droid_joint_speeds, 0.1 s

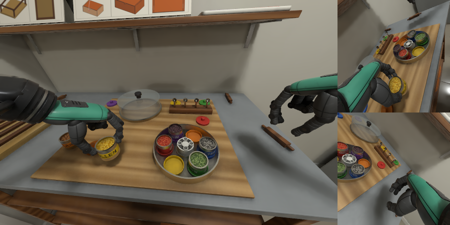R joints 109 82 -58 130 -89 81 -150, 473 -238 145, 1 0 -100, 94 34 1, 25, tips 15 27 124, 24 66 126, 6 67 125, -10 40 66, -21 39 60. L joints 112 88 -67 139 100 -71 16, 422 197 103, -1 0 -100, -78 63 1, 43, tips 14 -17 124, 24 -75 125, 6 -75 125, -10 -42 56, -22 -42 51. Torso joints 92. Base. Camera 250 10 328, 81 10 -58, 10 -99 -4

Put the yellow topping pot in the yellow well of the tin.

[0.02, -0.03, 0.01, -0.03, 0.00, 0.03, 0.00, 0.74, 0.000, 0.000, 0.000, 0.000, 0.000, 0.000, 0.000, 0.000, 0.000, 0.000, 0.000, 0.000, 0.000, 0.000, 0.000, 0.31, -0.91, -0.24, -0.01, -0.47, -0.18, 1.16, 0.71, 0.000, 0.000, 0.000, 0.000, 0.000, 0.000, 0.000, 0.000, 0.000, 0.000, 0.000, 0.000, 0.000, 0.000, 0.000, -0.008, 0.000, 0.000, 0.00]
